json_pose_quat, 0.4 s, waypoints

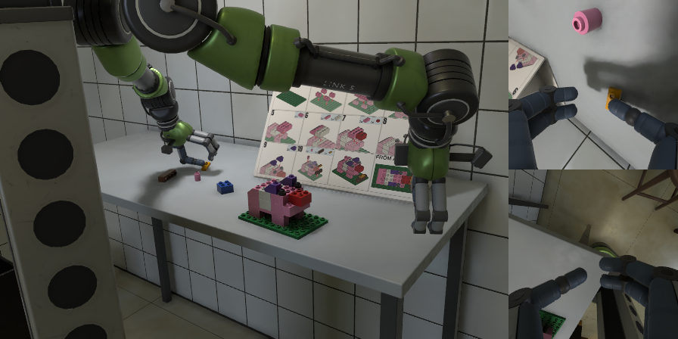R 367 -296 816, 0 0 -100, -66 -75 0, 14, tips 0 -16 129, 12 15 130, -12 15 130. L 343 392 768, 60 -33 -72, -26 78 -57, 35, tips 0 26 130, 12 -26 131, -12 -26 131. Base. Camera -187 -724 1138, 49 81 -31, 85 -53 -6
{"right": {"position": [0.367, -0.296, 0.816], "rotation": [0.002, -0.936, 0.352, 0.001], "gripper": 0.014, "thumb": [0.000, -0.016, 0.129], "index": [0.012, 0.015, 0.130], "middle": [-0.012, 0.015, 0.130]}, "left": {"position": [0.343, 0.392, 0.768], "rotation": [0.273, -0.221, 0.902, -0.251], "gripper": 0.035, "thumb": [0.000, 0.026, 0.130], "index": [0.012, -0.026, 0.131], "middle": [-0.012, -0.026, 0.131]}, "base": [0.000, 0.000, 0.000]}

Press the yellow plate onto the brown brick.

{"right": {"position": [0.367, -0.298, 0.816], "gripper": 0.013, "thumb": [0.000, -0.015, 0.129], "index": [0.012, 0.015, 0.131]}, "left": {"position": [0.343, 0.392, 0.763], "rotation": [0.271, -0.223, 0.903, -0.250], "gripper": 0.036, "thumb": [0.000, 0.027, 0.130]}}
